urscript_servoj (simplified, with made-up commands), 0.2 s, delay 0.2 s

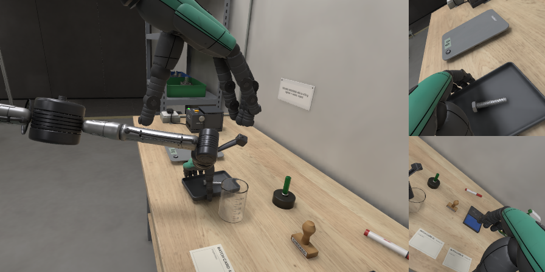R joints 105 19 -71 90 -114 99 -115, 512 7 349, 0 0 -100, 100 0 0, 96, tips 15 -12 123, 21 106 124, 4 106 125, -13 107 122, -28 104 102. L joints 72 20 -69 42 28 -91 119, 659 320 22, 21 2 -98, 7 -100 -1, 96, tips 0 11 121, 23 -111 120, 4 -110 122, -13 -110 119, -28 -106 101. Torso joints 323. Camera 426 -265 432, 32 87 -37, 94 -32 6
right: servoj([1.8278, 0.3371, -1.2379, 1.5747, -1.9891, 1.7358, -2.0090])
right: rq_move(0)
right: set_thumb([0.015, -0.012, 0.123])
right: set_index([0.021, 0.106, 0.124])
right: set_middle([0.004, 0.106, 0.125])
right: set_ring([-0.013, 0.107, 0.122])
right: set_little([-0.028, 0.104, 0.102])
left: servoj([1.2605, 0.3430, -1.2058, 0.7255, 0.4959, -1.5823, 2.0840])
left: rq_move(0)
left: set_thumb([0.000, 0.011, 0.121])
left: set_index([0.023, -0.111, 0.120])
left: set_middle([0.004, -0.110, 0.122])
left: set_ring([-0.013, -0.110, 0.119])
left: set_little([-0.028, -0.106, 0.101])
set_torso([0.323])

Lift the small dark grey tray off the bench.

left: servoj([1.2764, 0.3719, -1.1899, 0.7852, 0.4996, -1.6295, 2.0751])
left: rq_move(12)
left: set_thumb([0.001, -0.020, 0.125])
left: set_index([0.022, -0.098, 0.123])
left: set_middle([0.004, -0.100, 0.124])
left: set_ring([-0.012, -0.098, 0.122])
left: set_little([-0.029, -0.108, 0.100])
